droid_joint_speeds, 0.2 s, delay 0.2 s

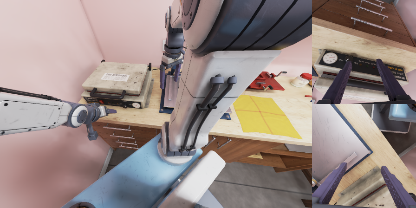R joints 36 -8 120 0 67 -36, 501 -348 1136, 0 0 -100, 0 100 0, 80. L joints -34 6 141 -15 -2 27, 605 -38 1026, 47 -33 -82, 41 91 -13, 57. Torso joints 727. Camera 220 -47 1463, 50 -39 -77, -61 -79 0

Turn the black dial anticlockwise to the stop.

[0.00, 0.00, 0.00, 0.00, 0.00, 0.00, 0.00, 0.08, 0.70, 0.08, -0.11, -1.43, -0.12, 0.29, 0.000]
